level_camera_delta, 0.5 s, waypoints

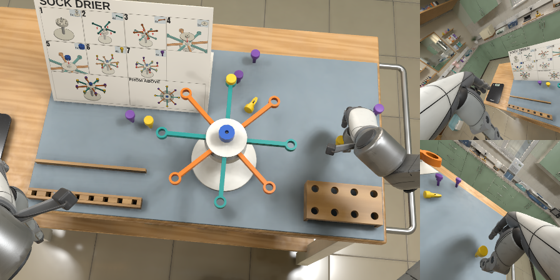R 341 1082 417, 0 100 0, 15 0 99, 30, tips 13 19 134, 16 83 135, 6 47 80, -11 43 71. L -282 682 158, 0 100 0, 64 0 -77, 104, tips 9 10 133, 25 -112 135, 6 -113 135, -11 -113 131. Base. Camera 1165, 0 94 35, 100 -1 0

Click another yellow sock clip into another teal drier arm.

R500522500499501499491t501507500i500493500m500501499r500500500 L500500500500500500500 B500500500
